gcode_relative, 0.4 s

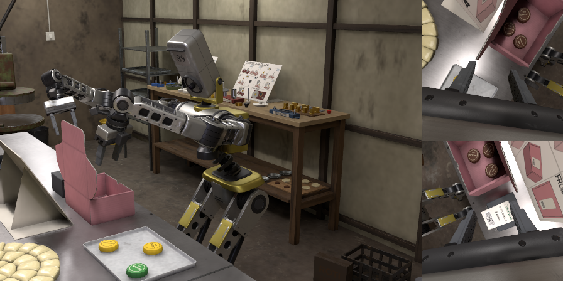R 556 -187 256, -5 42 -90, 97 -20 -15, 60. L 578 219 245, 13 -35 -93, -95 -32 -1, 60. Base. Camera 1215 1656 703, -57 -78 -25, -81 59 0

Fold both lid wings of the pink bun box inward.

T1 G91 G1 X26.9 Y13.6 Z-17.0 A-4.5 B-6.1 C-2.3 S60.3
T2 G91 G1 X15.1 Y-3.2 Z-8.3 A1.3 B1.0 C-5.2 S60.0
